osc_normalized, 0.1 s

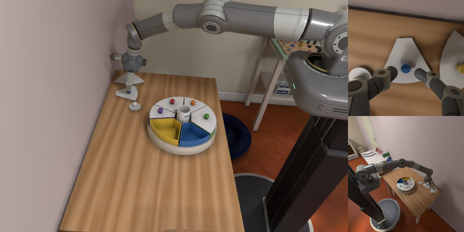R 789 -242 60, 13 3 -99, 18 -98 0, 30, tips 0 -28 176, 30 122 159, 0 26 178, -30 125 157. Camera 493 829 812, 4 -76 -65, -99 -13 9

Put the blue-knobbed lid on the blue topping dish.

[0.003, -0.001, -0.026, -0.002, -0.004, 0.007, 0.62, 0.000, 0.016, 0.000, 0.000, 0.000, 0.000, 0.000, -0.016, 0.000, 0.000, 0.000, 0.000]
